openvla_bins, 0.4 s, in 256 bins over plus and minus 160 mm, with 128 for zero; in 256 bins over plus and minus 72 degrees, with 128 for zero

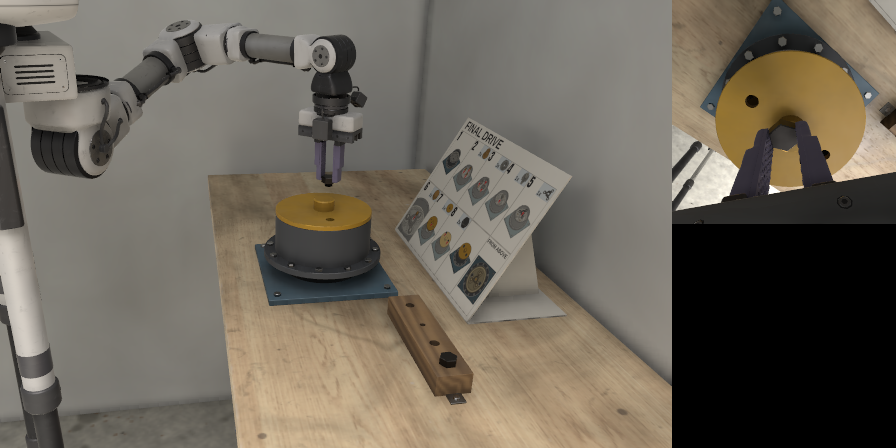R -14 -95 1242, -4 92 38, 90 19 -38, 23. Base. Camera 574, 4 -93 -37

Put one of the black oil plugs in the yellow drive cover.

116 136 154 128 119 124 29 128 128 128
